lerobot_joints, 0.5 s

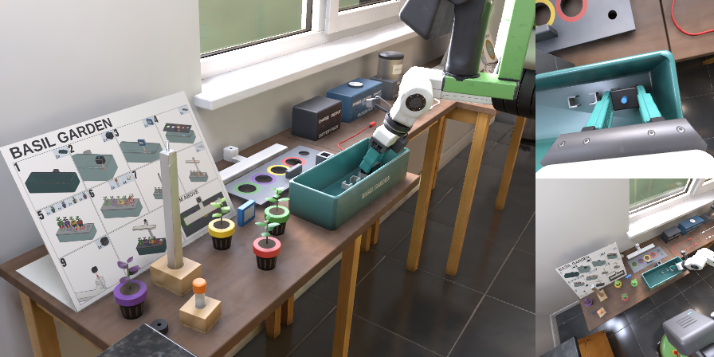R joints 113 74 -98 123 -120 70 29, 633 -283 43, 40 -12 -91, -29 -96 0, 43. Torso joints 346. Base. Camera 423 976 604, 33 -83 -44, -93 -38 2
{"j1.pos": 113.2, "j2.pos": 74.0, "j3.pos": -98.0, "j4.pos": 122.7, "j5.pos": -119.6, "j6.pos": 70.2, "j7.pos": 29.0, "grip.pos": 46, "t1.pos": 346.4, "forward.pos": 0.0, "left.pos": 0.0, "turn_left.pos": 0.0}

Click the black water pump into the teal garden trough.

{"j1.pos": 113.4, "j2.pos": 73.0, "j3.pos": -99.5, "j4.pos": 122.0, "j5.pos": -121.2, "j6.pos": 69.2, "j7.pos": 28.7, "grip.pos": 33, "t1.pos": 345.9, "forward.pos": 0.1, "left.pos": -0.2, "turn_left.pos": 0.0}
